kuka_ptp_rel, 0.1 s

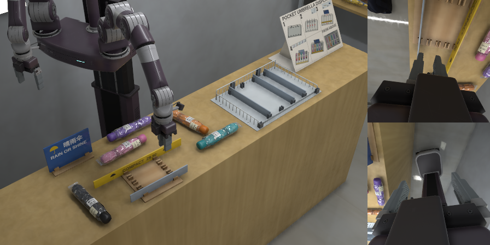R joints -27 14 20 115 0 31 27, 347 -39 1209, 0 0 -100, 0 -100 0, 94. L joints 55 47 21 67 -1 45 -79, 340 594 1124, -1 1 -100, -43 -90 0, 24. Torso joints 956. Base. Camera 1430 1267 2277, -68 -37 -63, -47 88 -1

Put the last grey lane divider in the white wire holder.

R: PTP_REL {A1 0.01, A2 -0.04, A3 0.01, A4 0.05, A5 0.00, A6 -0.03, A7 -0.01}
L: PTP_REL {A1 -1.11, A2 4.21, A3 -1.22, A4 -3.69, A5 0.01, A6 0.71, A7 1.10}
